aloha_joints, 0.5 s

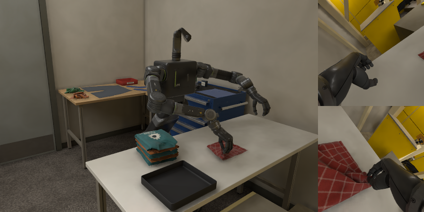R joints 69 32 -89 85 48 -48 43, 557 -88 855, 0 0 -100, 91 41 0, 0, tips 17 45 122, 21 58 125, 4 54 124, -13 52 122, -27 54 109. L joints 58 68 -62 114 42 -60 53, 509 315 987, 17 1 -98, -98 -1 -17, 39, tips 14 -20 125, 21 -74 125, 4 -74 125, -12 -74 121, -28 -77 109. Torso joints 342. Base. Camera 1322 -1121 1482, -77 57 -29, 59 81 2
[1.005, 1.181, -1.079, 1.992, 0.733, -1.049, 0.919, 0.41, 0.014, -0.020, 0.125, 0.021, -0.074, 0.125, 0.004, -0.074, 0.125, -0.012, -0.074, 0.121, -0.028, -0.077, 0.109, 1.209, 0.552, -1.555, 1.490, 0.830, -0.842, 0.748, 0.00, 0.017, 0.045, 0.122, 0.021, 0.058, 0.125, 0.004, 0.054, 0.124, -0.013, 0.052, 0.122, -0.027, 0.054, 0.109, 0.342, 0.000, 0.000, 0.000]

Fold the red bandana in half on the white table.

[1.005, 1.181, -1.079, 1.992, 0.733, -1.048, 0.919, 0.41, 0.015, -0.019, 0.125, 0.021, -0.074, 0.125, 0.004, -0.073, 0.125, -0.012, -0.074, 0.121, -0.028, -0.077, 0.109, 1.268, 0.546, -1.554, 1.489, 0.993, -0.822, 0.545, 0.00, 0.017, 0.058, 0.115, 0.020, 0.046, 0.121, 0.004, 0.051, 0.123, -0.013, 0.051, 0.122, -0.027, 0.054, 0.109, 0.342, 0.000, 0.000, 0.000]
